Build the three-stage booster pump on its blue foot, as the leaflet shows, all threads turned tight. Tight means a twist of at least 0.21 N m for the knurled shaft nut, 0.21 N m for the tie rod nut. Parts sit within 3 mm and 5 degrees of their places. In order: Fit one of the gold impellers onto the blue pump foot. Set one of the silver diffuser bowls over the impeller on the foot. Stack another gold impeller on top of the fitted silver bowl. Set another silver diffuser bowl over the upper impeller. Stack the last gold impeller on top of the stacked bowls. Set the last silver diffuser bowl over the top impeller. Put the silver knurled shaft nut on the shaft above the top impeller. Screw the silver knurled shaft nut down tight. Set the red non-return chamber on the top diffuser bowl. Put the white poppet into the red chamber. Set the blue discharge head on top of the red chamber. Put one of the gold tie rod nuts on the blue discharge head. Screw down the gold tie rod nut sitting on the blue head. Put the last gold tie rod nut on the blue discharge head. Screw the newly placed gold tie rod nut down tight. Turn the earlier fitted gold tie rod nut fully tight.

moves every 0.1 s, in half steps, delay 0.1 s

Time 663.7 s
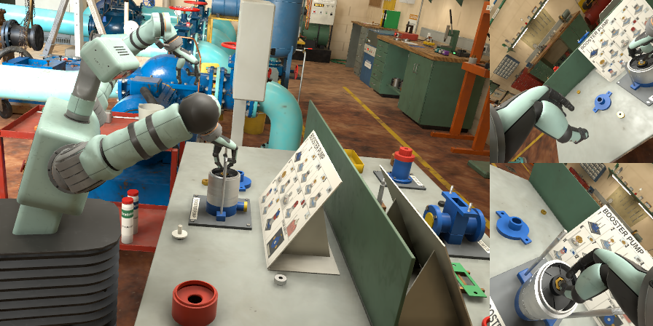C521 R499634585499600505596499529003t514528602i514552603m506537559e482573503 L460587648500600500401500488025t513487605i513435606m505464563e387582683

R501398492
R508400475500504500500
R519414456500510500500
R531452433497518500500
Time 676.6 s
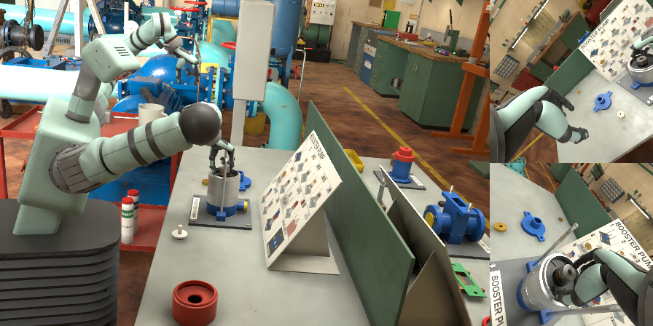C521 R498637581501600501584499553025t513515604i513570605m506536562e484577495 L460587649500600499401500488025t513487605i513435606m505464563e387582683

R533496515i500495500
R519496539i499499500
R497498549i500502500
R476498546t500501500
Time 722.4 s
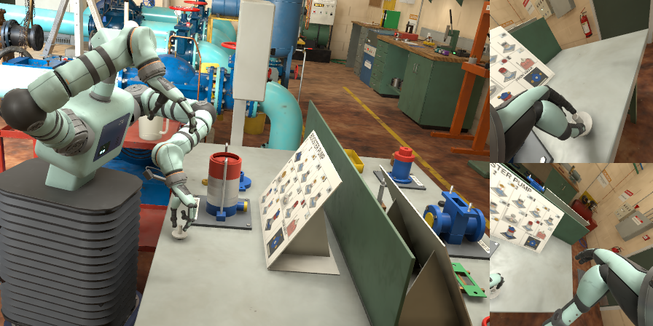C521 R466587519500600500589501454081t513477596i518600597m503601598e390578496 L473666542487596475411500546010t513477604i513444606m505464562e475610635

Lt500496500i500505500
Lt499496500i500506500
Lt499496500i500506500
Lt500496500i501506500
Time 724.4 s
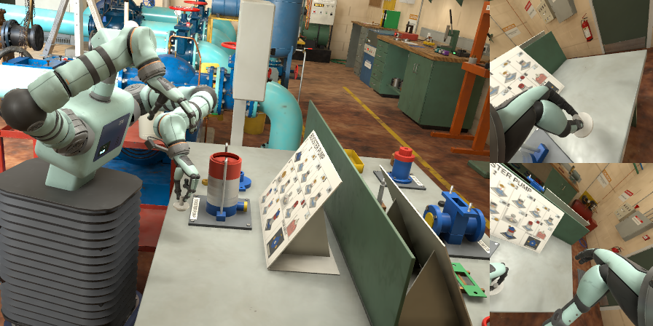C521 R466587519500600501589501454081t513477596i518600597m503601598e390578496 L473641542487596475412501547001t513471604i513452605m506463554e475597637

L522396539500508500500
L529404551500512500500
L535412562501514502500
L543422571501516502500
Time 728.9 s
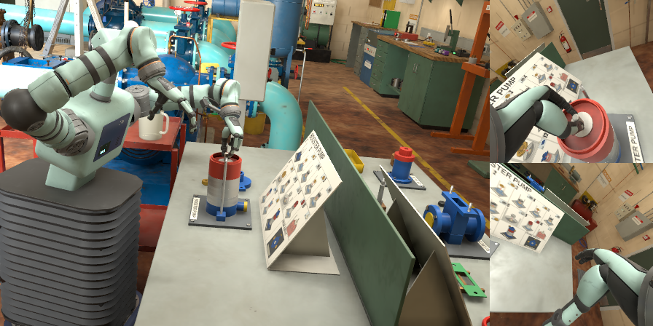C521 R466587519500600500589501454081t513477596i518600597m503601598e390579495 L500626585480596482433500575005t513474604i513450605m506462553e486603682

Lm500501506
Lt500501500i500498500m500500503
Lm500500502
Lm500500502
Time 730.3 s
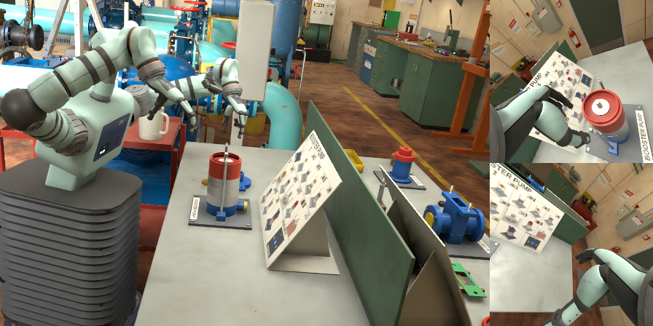C521 R466587519500600501589501454081t513477596i518600597m503601598e390579496 L503613603488598485425501567034t512493604i513428605m506464562e481594696

L516528601512482493500
L516532601512484493500
L513544595511484494500
L513556588511484494500
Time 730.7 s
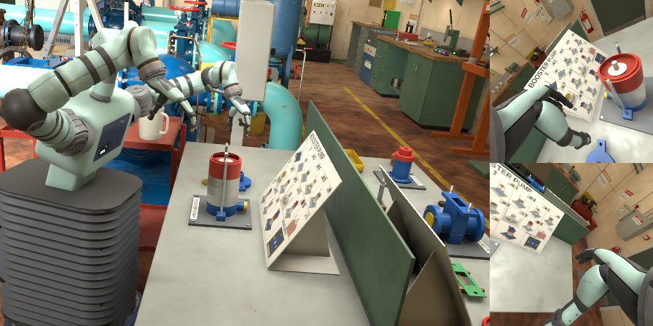C521 R466587519500600501589501454081t513477596i518600597m503601598e390579495 L507620626495600492417500556035t513494604i513428605m506464562e474595713

L511570574509488495500
L508582558507490496500
L506590539506492498500
L502588522
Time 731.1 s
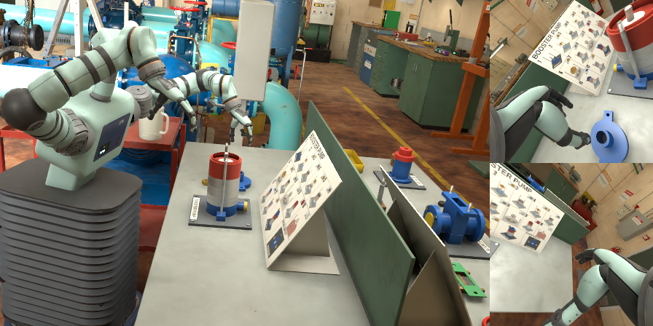C521 R466587519500600500589501454081t513477596i518600597m503601598e390579495 L510636643500600498412501547035t513494604i513428605m506464562e467600725

L500570510
L498548504
L497522500
L497504500
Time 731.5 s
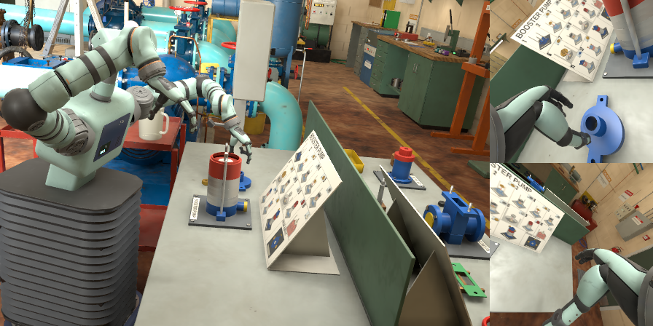C521 R466587519500600500589501454081t513477596i518600597m503601598e390579496 L511652646500600499411500546035t513494604i513428605m506464562e466607728

hold
hold
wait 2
L499496498
hold
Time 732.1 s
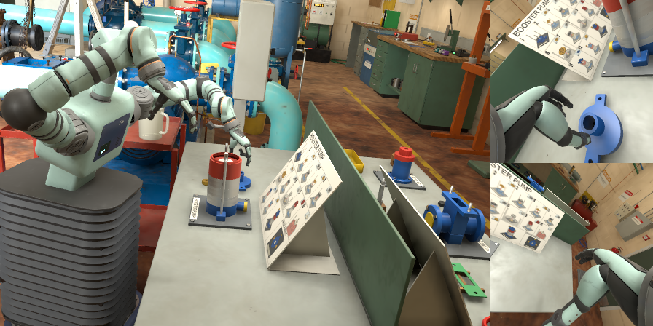C521 R466587519500600500589501454081t513477596i518600597m503601598e390579496 L511653646500600499411500546035t513494604i513428605m506464562e466607728

hold
hold
L498518501
L500540500502500499500
L499544498
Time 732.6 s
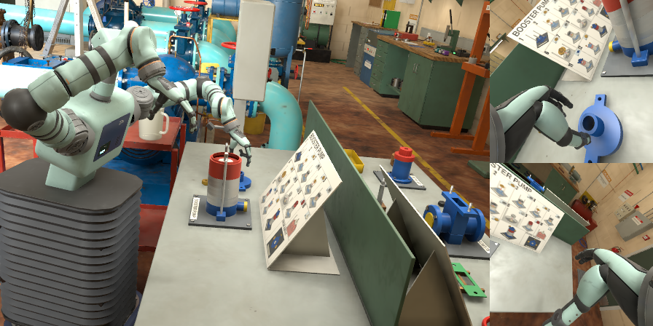C521 R466587519500600500589501454081t513477596i518600597m503601598e390579496 L511655645500600499411500546035t513494604i513428605m506464562e466608728

L497538500
L498528501
L498518501
hold
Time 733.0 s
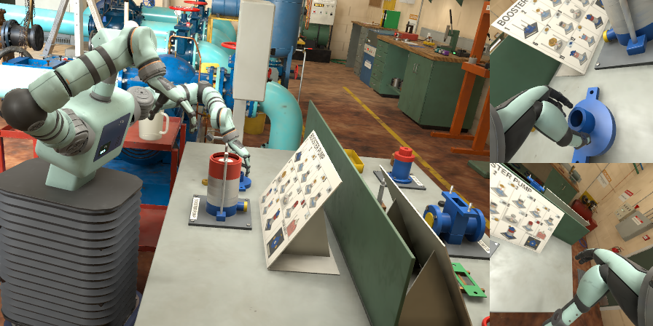C521 R466587519500600500589501454081t513477596i518600597m503601598e390579496 L511663645500600500411500546035t513494604i513428605m506464562e467613727

L497500500
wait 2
Lt500496500i500503500
Lt500494500i500505500
hold
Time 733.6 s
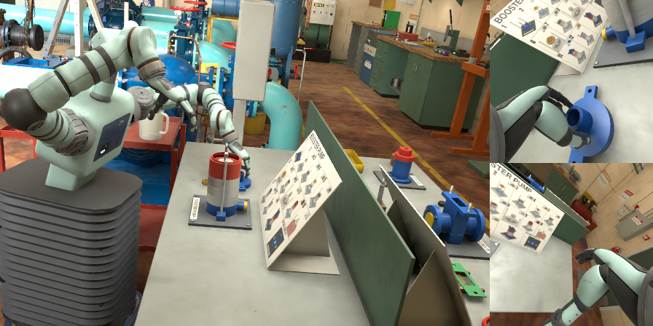C521 R466587519500600500589501454081t513477596i518600597m503601598e390579496 L511665645500600500411500546035t513493604i513428605m506464562e467614727

Lt500495500i500505500
Lt500496500i500505500
Lt500496500i500505500
Lt500496500i500505500
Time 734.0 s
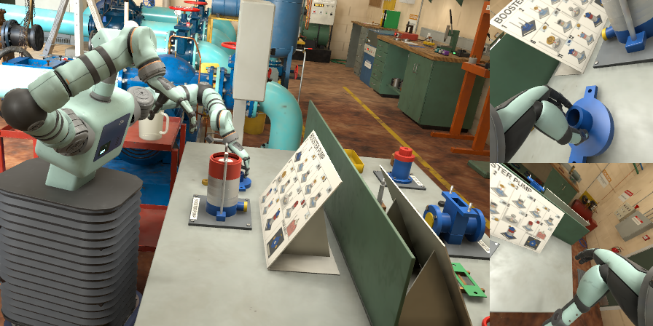C521 R466587519500600500589501454081t513477596i518600597m503601598e390579496 L511665645500600500411500546025t513487604i513434605m506464562e467614727

Lt500496500i500501500
Lt500499500i500502500
Lt501488498i502513497m500500499
Lt502477494i503525493m500500498
Lt503469489i504532488m500500497
hold
Lt503469489i503531488m500500497
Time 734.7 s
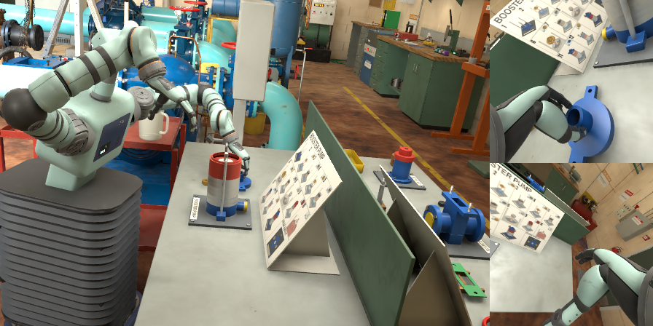C521 R466587519500600500589501454081t513477596i518600597m503601598e390579496 L511665645500600500411500546020t513483604i514438605m506464560e467614727

hold
Li501532487m500500497
hold
L498492501
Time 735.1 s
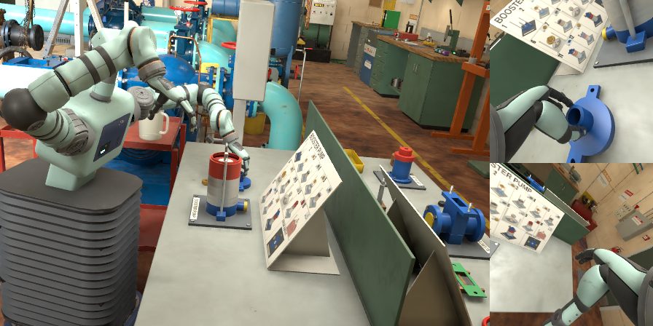C521 R466587519500600500589501454081t513477596i518600597m503601598e390579496 L511665645500600500411500546019t512483604i516438605m506464557e467614727

L500472503t505469489m500500497
L498444501
L497412500500500500500
L497386500
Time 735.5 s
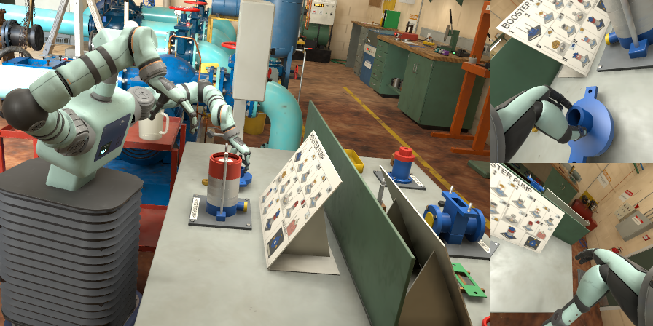C521 R467587519499600500589501454081t513477596i518600597m503601598e390579496 L512658646500600500411500546019t513483604i513438605m506464554e467611727

L497378500i504531488m500499499
L497380500
L499380498
L499382496
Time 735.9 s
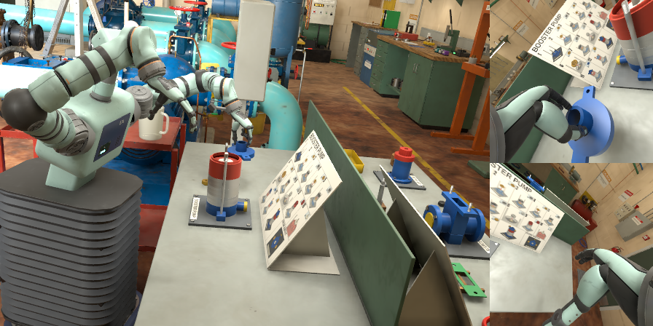C521 R466587519500600500589501454081t513477596i518600597m503601598e390579495 L511633645500600500411500546020t514483604i512439605m506463553e466601727

L495386481
L491392464500502500500
L486408442500506500500
L482428421500508500500
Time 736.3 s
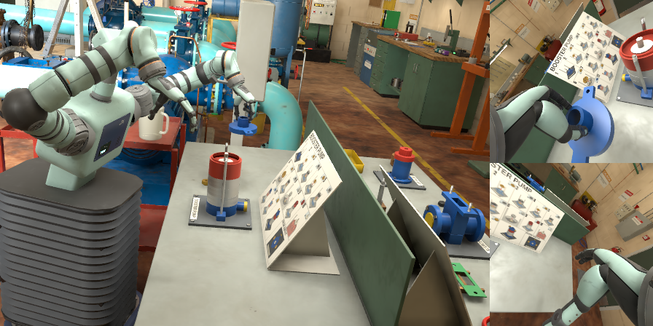C521 R466587519500600500589501454081t513477596i518600597m503601598e390579496 L511610640500600500412500547020t514483604i512439605m506463553e468591720

L480452406499508498500
L478472397499508498500
L476486395499510498500
L476492395499510498500
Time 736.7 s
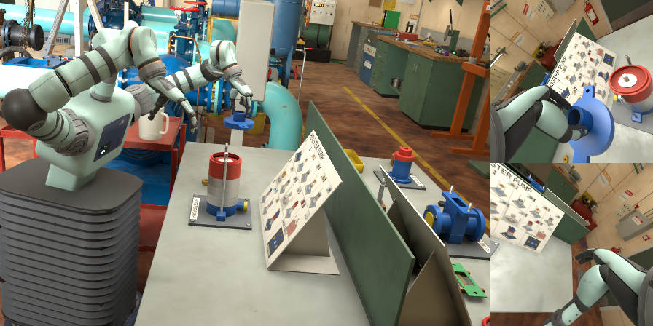C521 R466587519500600500589501454081t513477596i518600597m503601598e390579496 L506602618499600501415499553020t515483605i512439605m506463553e476584702

L476494395499510498500t501468488m500499500
L476498395499510498500
L478510404497508500500
L480522418497508500500
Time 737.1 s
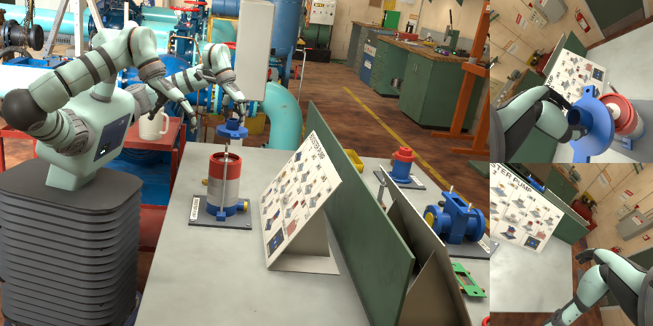C521 R466587519500600500589501454081t513477596i518600597m503601598e390579496 L502603594500600501420499559020t514483604i512439605m506462553e479581682

L486532452
L496534485t500469488
L498518501
L498502504
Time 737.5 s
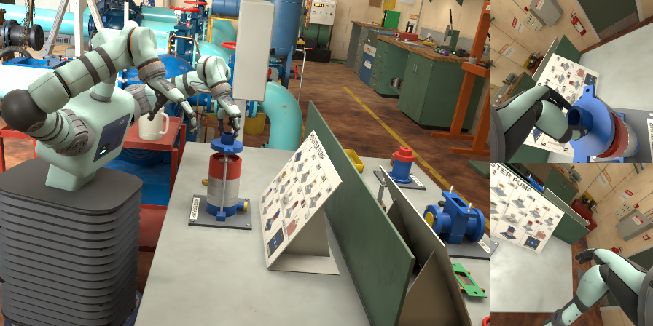C521 R466587519500600501589501454081t513477596i518600597m503601598e390579496 L500611585500600501421499562020t514483604i512438605m506462553e481585672

hold
hold
hold
hold
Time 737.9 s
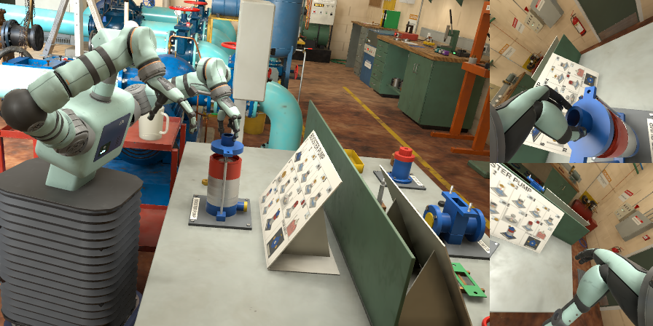C521 R466587519500600500589501454081t513477596i518600597m503601598e389579495 L500612585500600500421500562020t512483604i512438605m506462553e481585672

L498492507
hold
hold
hold
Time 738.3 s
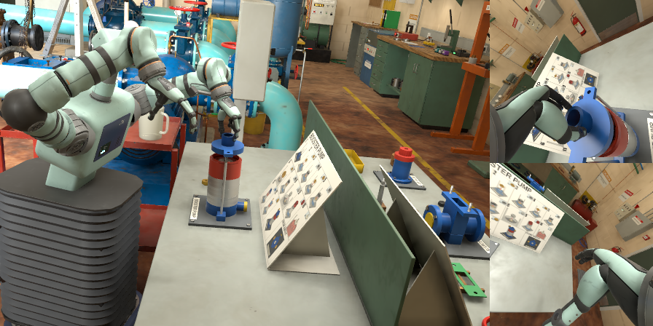C521 R466587519500600500589501454081t513477596i518600597m503601598e390579496 L500612585500600500421500562020t512483604i512438605m506462553e481585672

L495492504500502500500
L495496504497504503500
L497500505494506505500
L498502504
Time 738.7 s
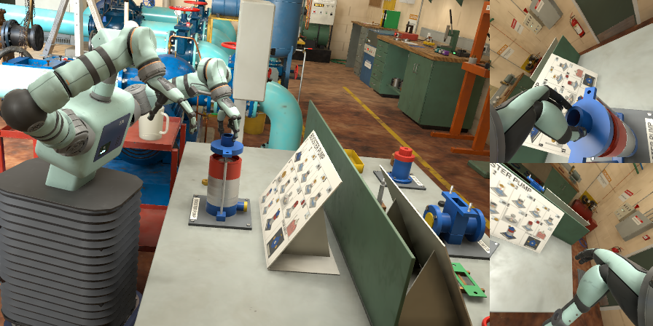C521 R466587519500600501589501454081t513477596i518600597m503601598e390579495 L499612585498600499423500563020t512483604i512438605m506462553e482586673

L497502503498502501500
L497504503
L497504503
L497502503
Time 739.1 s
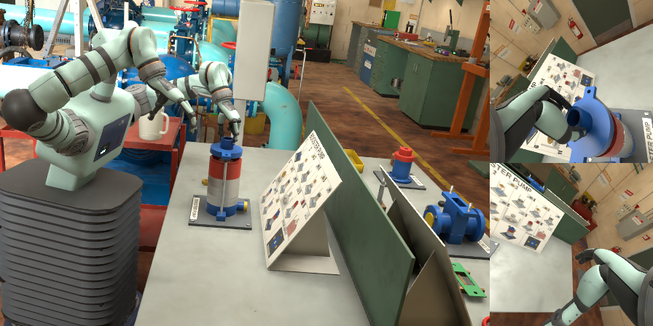C521 R466587519500600501589501454081t513477596i518600597m503601598e389579495 L499615585497600497424499564020t512483604i512438605m506462553e483589674

L497502503
L495502504
L495502504
L497502503
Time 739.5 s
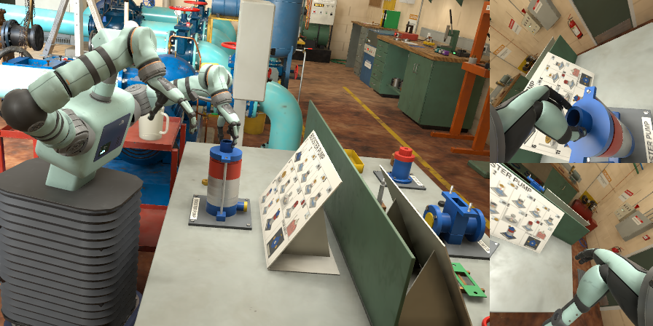C521 R466587519500600501589501454081t513477596i518600597m503601598e390579495 L499617585497600497424499564020t512483604i512438605m506462553e483590674

L498502504
L498502504
L498498501
hold
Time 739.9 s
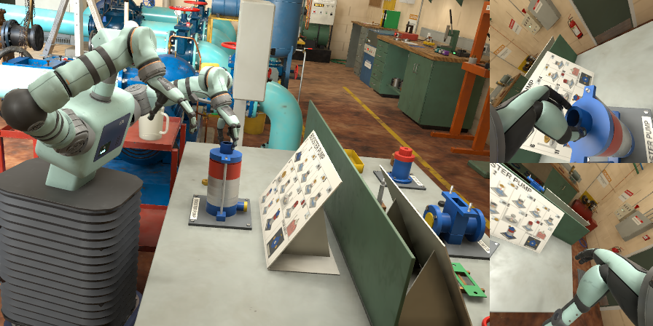C521 R466587519500600500589501454081t513477596i518600597m503601598e390579495 L499618585497600497423500564020t512483604i512439605m506462553e483591675

hold
hold
L496492501502500499500
L496490501506500498500
L497492500507500496500
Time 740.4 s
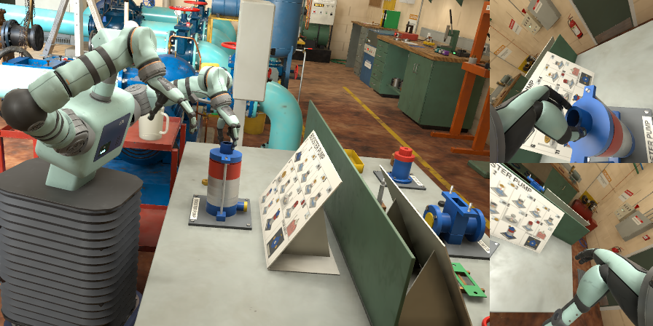C521 R466587519500600500589501454081t513477596i518600597m503601598e390579495 L499618585498600498423500564020t512483604i512438605m506462553e483590674

L496496498507500496500
L496500501
L497502500
L497502500
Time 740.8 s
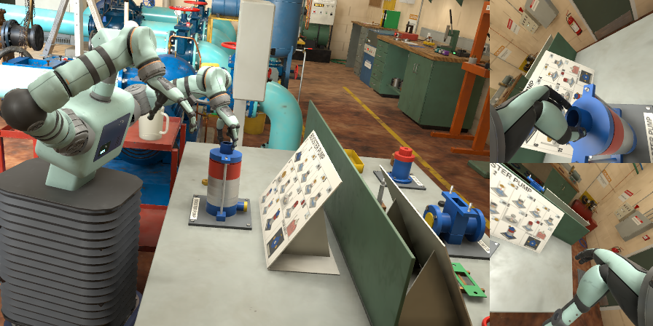C521 R466587519500600500589501454081t513477596i518600597m503601598e389579495 L499618585500600502423498564020t511483604i512439605m506462553e483589672

hold
hold
hold
L497498500507500499500
L497498497513500500500
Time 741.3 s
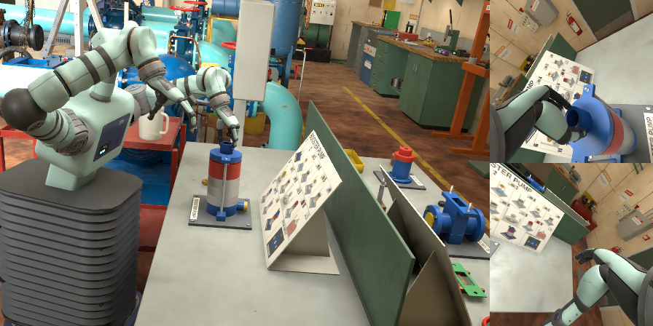C521 R466587519500600500589501454081t513477596i518600597m503601598e390579496 L499619585500600502423499564020t511483604i512439605m506462553e483589672

L497502497510500500500
L496506498
L497506500
hold
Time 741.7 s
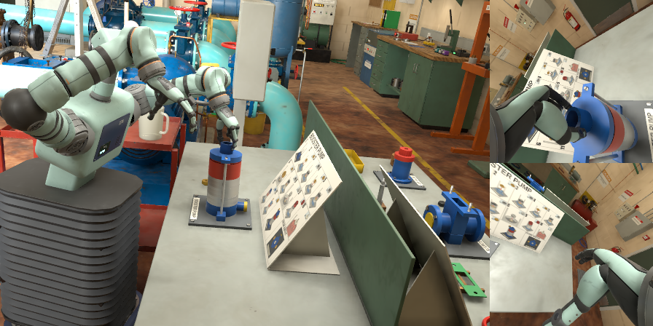C521 R466587519500600500589501454081t513477596i518600597m503601598e390579496 L499619585501600508423496564021t511484604i512439605m506462553e482588670

hold
L497504500504500502500
L497502497510500500500
L497502497512500498500
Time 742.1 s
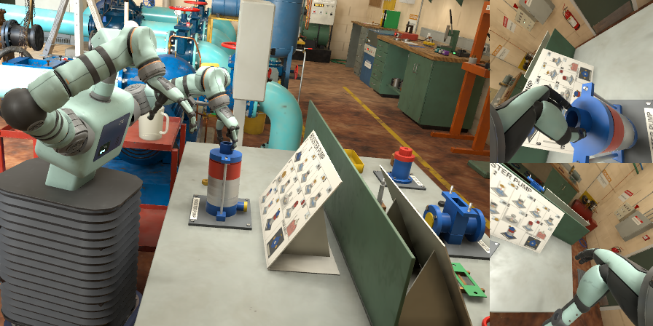C521 R466587519500600500589501454081t513477596i518600597m503601598e390579496 L499619585501600510423495563021t511484604i512439605m506462553e482587669

L497506497507500499500
L497510500
L497510500t505467489i505529490
hold
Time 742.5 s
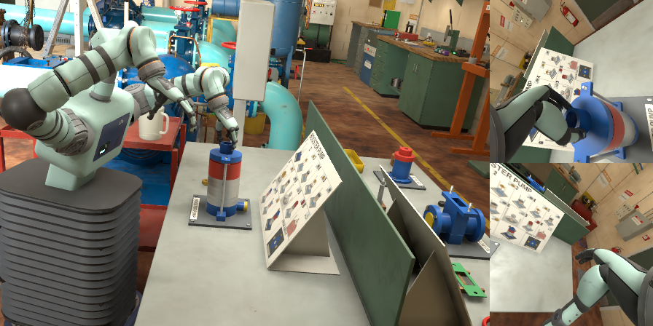C521 R466587519500600500589500454081t513477596i518600597m503601598e390579496 L499619584503599514423493563021t510485604i512440605m506462553e481586667

hold
L500508500504502502500
L499512498510502500500
L499514496513500500500
hold
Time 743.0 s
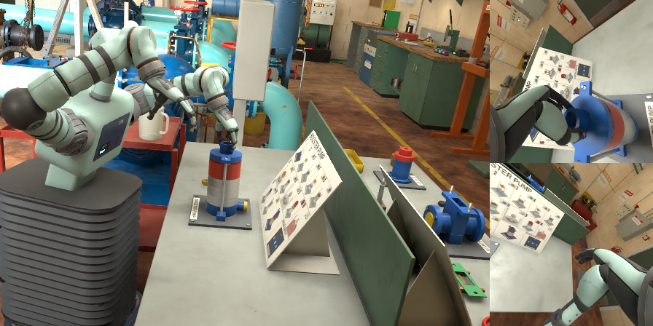C521 R466587519500600500589500454081t513477596i518600597m503601598e390579496 L499620584503598518423491563021t510485604i513440605m506462553e481586666

Lt507466488i504528489
hold
hold
L498504501
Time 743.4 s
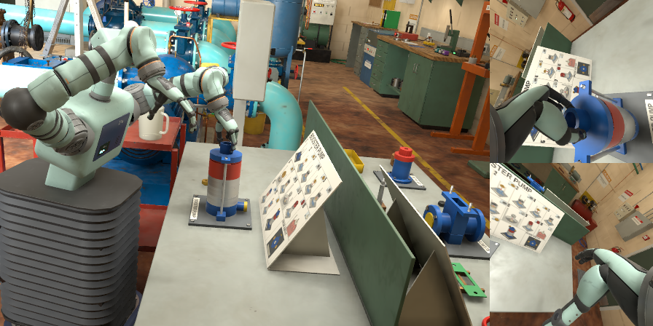C521 R466587519500600500589500454081t513477596i518600597m503601598e390579496 L499620584503598520423490563021t510485604i515441605m506462553e480585664

L497498500
L497494500t507466488
L497490503
L496490501
